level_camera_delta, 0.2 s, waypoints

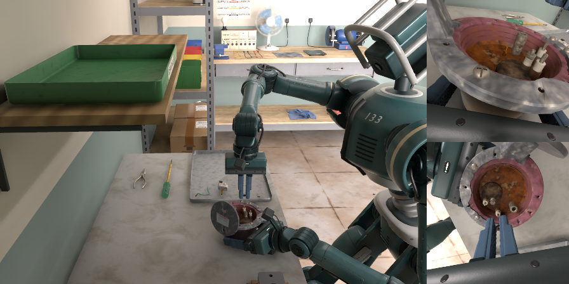R 84 568 955, 0 100 0, -100 0 2, 7. L 70 679 926, -73 29 61, 64 -2 77, 99. Base. Camera 703, 0 39 92, 100 1 0

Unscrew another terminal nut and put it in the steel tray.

R518495564500522500493 L500499500500500500490
